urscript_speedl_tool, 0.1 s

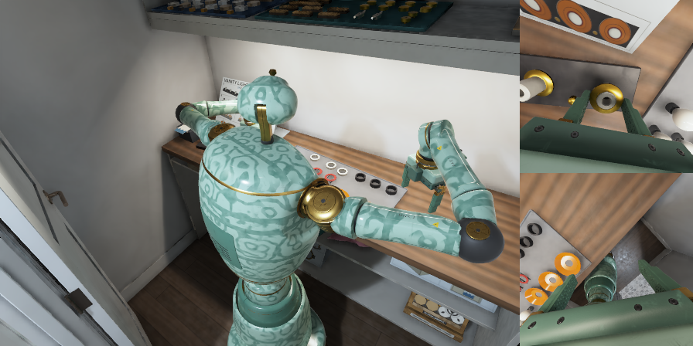R 406 685 680, -1 100 -1, 28 -1 -96, 110. L -119 858 1303, 0 100 -1, 83 -1 -56, 57. Base. Camera 1772, -7 63 78, 99 10 0

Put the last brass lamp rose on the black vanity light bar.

speedl(in_tool([0.000, 0.000, 0.000, 0.00, 0.00, 0.00]), a=5) # right
rq_move(0) # right
speedl(in_tool([-0.003, -0.004, 0.101, 0.00, 0.00, 0.00]), a=5) # left
rq_move(137) # left
set_base([0.000, 0.000, 0.00])
